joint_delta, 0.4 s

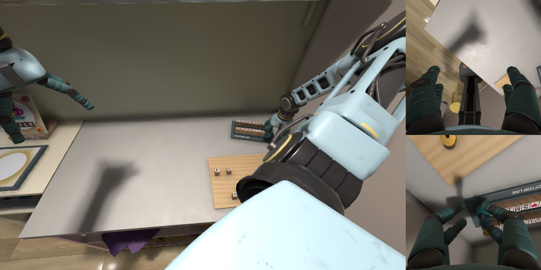R joints 15 118 -77 98 114 -25 -42, 195 -657 888, 5 -17 -98, 96 29 0, 25, tips 18 -21 132, 19 21 131, -19 21 131, -19 -20 131. L joints 122 -5 -107 48 -54 99 -40, 513 -31 1225, 0 0 -100, 0 -100 0, 112, tips 19 66 131, 19 -66 131, -19 -66 131, -19 66 131. Torso joints 759. Base. Camera 105 -60 1456, 44 -48 -76, -74 -68 0

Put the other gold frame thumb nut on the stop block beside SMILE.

R594519422537513495248499t500500500i500501500m500500500r500500500 B500500500
